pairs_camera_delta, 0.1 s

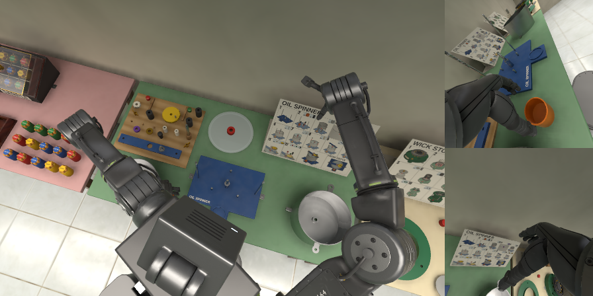R 293 -115 739, -3 36 93, 72 -64 27, 81, tips 13 -10 103, 18 89 104, 3 90 105, -11 90 102, -24 88 86. L -234 201 1174, -2 36 93, -97 21 -10, 72, tips 13 3 105, 20 -82 106, 5 -82 105, -8 -34 55, -18 -33 50. Base. Camera 2055, 3 -36 -93

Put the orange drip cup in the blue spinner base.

R: position x=+0 y=+0 z=+0 | L: position x=-3 y=+15 z=+15 rotation rx=-0.1 ry=-0.1 rz=+0.1 grip=+1 thumb thumb_x=+0 thumb_y=+0 thumb_z=+0 index index_x=+0 index_y=+0 index_z=+0 middle middle_x=+0 middle_y=+0 middle_z=+0 ring ring_x=-1 ring_y=+0 ring_z=+0 little little_x=+0 little_y=+0 little_z=-1 | base forward=+0 left=+0 turn_left=+0.0
